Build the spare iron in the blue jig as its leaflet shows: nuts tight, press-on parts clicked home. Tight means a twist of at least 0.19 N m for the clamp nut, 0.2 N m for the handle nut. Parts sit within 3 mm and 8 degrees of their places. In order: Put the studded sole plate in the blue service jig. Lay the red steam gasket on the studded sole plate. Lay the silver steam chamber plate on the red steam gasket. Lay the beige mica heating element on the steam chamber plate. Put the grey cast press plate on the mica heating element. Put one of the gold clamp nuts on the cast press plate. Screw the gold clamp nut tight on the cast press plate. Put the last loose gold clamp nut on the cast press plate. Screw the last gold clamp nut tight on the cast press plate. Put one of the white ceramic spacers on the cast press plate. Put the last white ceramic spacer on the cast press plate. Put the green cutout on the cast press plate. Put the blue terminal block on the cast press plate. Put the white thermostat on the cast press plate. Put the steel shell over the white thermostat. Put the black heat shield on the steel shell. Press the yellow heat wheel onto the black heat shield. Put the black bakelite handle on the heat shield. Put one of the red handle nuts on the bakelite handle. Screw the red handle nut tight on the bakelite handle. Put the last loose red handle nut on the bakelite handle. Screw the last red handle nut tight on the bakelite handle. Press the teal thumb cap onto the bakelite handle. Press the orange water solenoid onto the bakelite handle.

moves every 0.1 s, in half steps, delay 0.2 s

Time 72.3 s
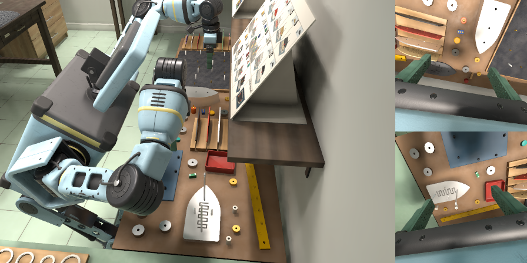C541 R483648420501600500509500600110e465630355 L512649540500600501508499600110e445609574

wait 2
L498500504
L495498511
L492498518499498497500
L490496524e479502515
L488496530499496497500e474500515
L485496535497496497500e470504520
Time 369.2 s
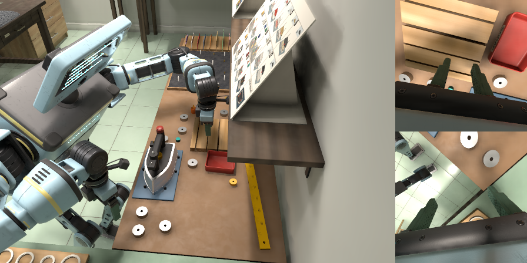C541 R430689385500600500576500435097e379645328 L515697483507599511500511401040e481651546

L605516509502446486500
L600514509500444485500
L596514510500444485500
L588514507500444485500
L578512505499448482500
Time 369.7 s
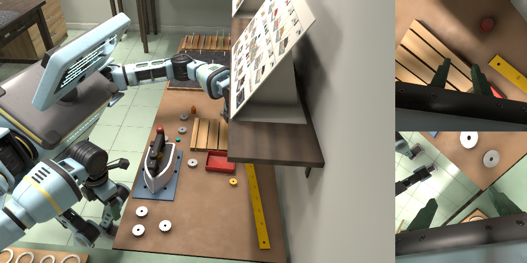C541 R430689385500600500576500435097e379645328 L545702487511598518554509417040e484653531

L568510504499454482500
L549508503498466488500
L522504500500484494500
L507500499
hold
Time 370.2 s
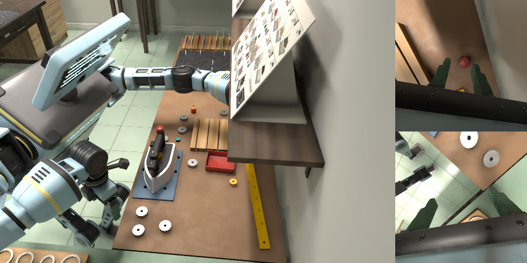C541 R430690385500600500576500435097e379645328 L560705488514597522581502441040e484655513

L501498498
Re503510499 L502508496498500499500e505512504
L504528495496500498500
L504544495
L502544496
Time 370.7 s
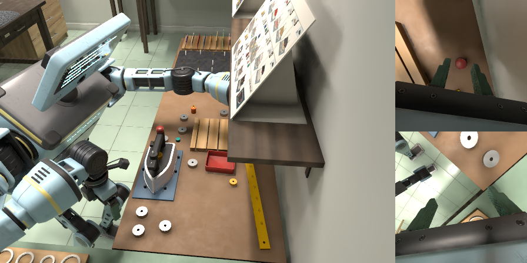C541 R429690385500600500576500435097e379647328 L560706488515596522581501441040e485658514

L499538497
hold
hold
L500500500500500500460
hold
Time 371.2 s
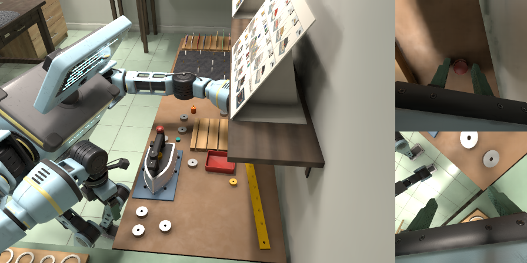C541 R430689385500600500576500435097e379646328 L561715487515597521581500441040e485661514

hold
hold
hold
hold
L498476499496494498500
L494454498494484498500
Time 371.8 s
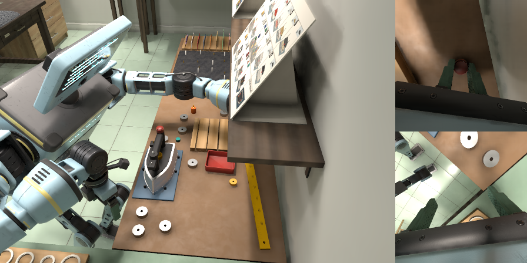C541 R430689385500600500576500435097e379646328 L560714487515597521581500442025e485661514

L474454494492466494500
L454472485489448491500
L431480478486442492500e497492568
L413480470485442494500
L402480465485444494500
